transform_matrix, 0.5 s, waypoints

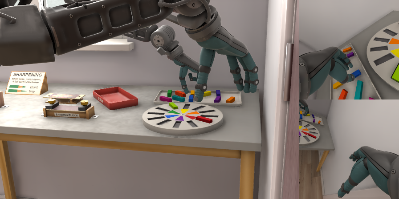R 301 -353 217, 0 0 -100, 96 29 0, 96, tips 15 -12 123, 21 106 124, 4 106 125, -13 107 122. L 467 229 46, -1 1 -100, -91 42 1, 21, tips 15 -29 125, 24 -65 126, 7 -65 126, -10 -40 66. Base. Camera -27 -1016 428, 25 92 -30, 96 -27 -4
right matrix: -0.286 0.958 -0.002 0.301 0.958 0.286 -0.005 -0.353 -0.004 -0.004 -1.000 0.217; gripper: 0.096; thumb: 0.015 -0.012 0.123; index: 0.021 0.106 0.124; middle: 0.004 0.106 0.125; ring: -0.013 0.107 0.122
left matrix: -0.421 -0.907 -0.005 0.467 -0.907 0.421 0.005 0.229 -0.003 0.007 -1.000 0.046; gripper: 0.021; thumb: 0.015 -0.029 0.125; index: 0.024 -0.065 0.126; middle: 0.007 -0.065 0.126; ring: -0.010 -0.040 0.066
base: 0.000 0.000 0.000

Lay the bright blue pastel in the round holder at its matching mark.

right matrix: -0.286 0.958 -0.003 0.300 0.958 0.286 -0.005 -0.353 -0.004 -0.004 -1.000 0.217
left matrix: -0.430 -0.903 -0.001 0.470 -0.903 0.430 0.010 0.232 -0.009 0.006 -1.000 0.043; thumb: 0.015 -0.028 0.125; index: 0.024 -0.065 0.125
